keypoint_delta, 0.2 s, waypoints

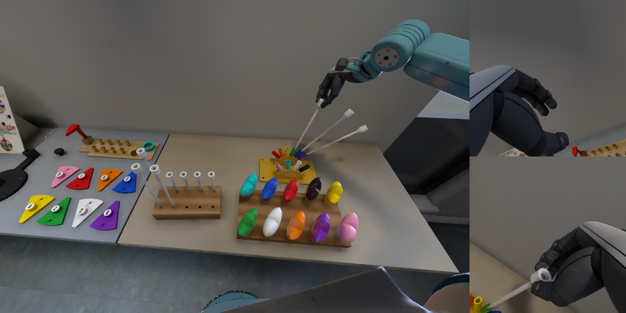R 278 301 506, -17 98 5, 8 -3 100, 11, tips 15 33 124, 24 59 126, 6 59 125. L -396 -31 301, -8 94 34, 21 35 -91, 36, tips 15 -21 124, 24 -72 125, 7 -72 125. Base. Head -13 48. Camera 625, 0 74 67, 100 0 0

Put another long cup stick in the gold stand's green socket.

R500501500500499505500499496t499500500i501501500m500501500 L500500500499499504501502496t500499500i500500500m500501500 B500500500
